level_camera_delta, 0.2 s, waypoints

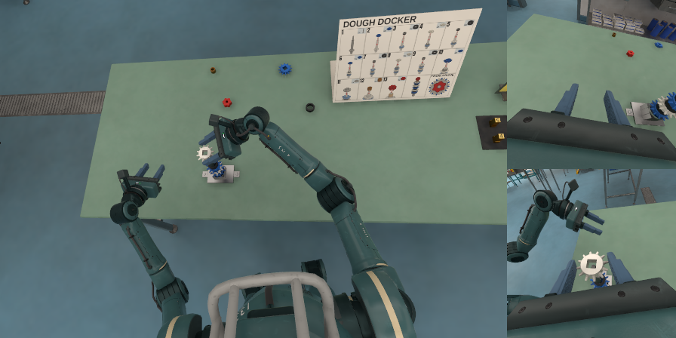R -259 842 332, -82 54 -19, -23 0 97, 57. L -472 946 324, 10 55 83, 99 1 -12, 48. Base. Camera 1074, -12 94 31, 99 13 0

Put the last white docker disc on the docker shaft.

R497507500500500500490 L500500500 B500500500
